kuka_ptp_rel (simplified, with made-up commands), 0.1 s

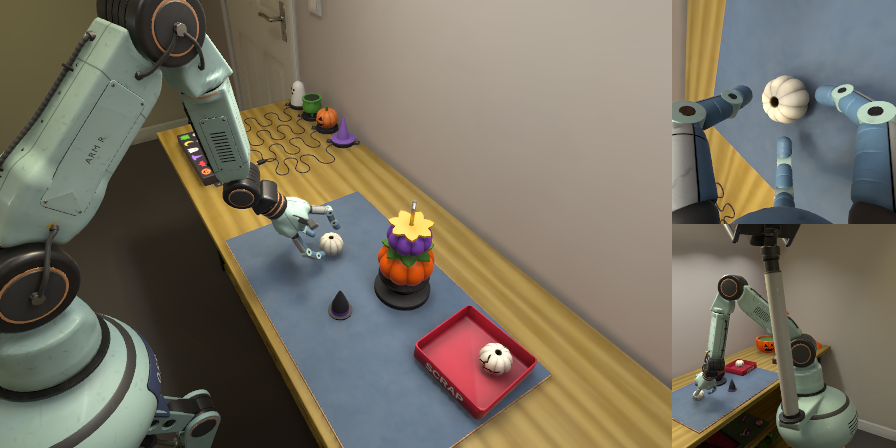R joints -22 35 126 -134 33 -15, 486 113 66, 63 -13 -77, -75 17 -64, 70, tips 0 -43 147, 37 21 147, -37 22 147. Torso joints 261. Base. Camera 147 -530 746, 38 65 -66, 86 -51 -1

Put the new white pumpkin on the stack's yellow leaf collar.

PTP_REL {A1 0.42, A2 1.11, A3 -0.99, A4 -0.66, A5 -0.02, A6 0.31}
GRIP(70.4)
